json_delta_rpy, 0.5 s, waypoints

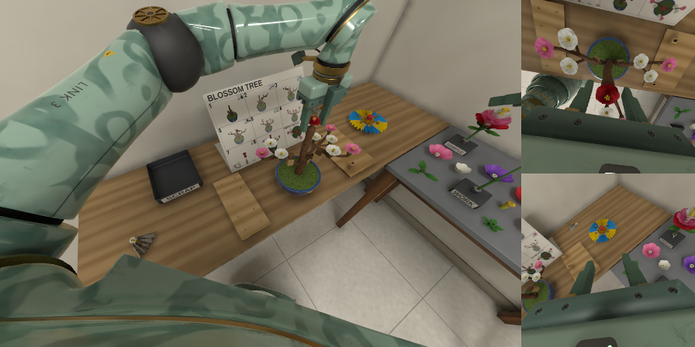R 657 -455 349, 73 19 -66, 25 -97 -1, 49. L 555 -26 282, 0 1 -100, 67 -74 -1, 51. Base. Head 14 54. Camera 154 17 581, 56 14 -81, 24 -97 0

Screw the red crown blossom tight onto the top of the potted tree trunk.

{"right": {"position": {"x": 0.0, "y": 0.1, "z": 0.0}}, "left": {"position": {"x": -1.1, "y": 8.4, "z": 47.4}, "rotation": {"roll": 1.0, "pitch": -1.8, "yaw": -2.6}}}
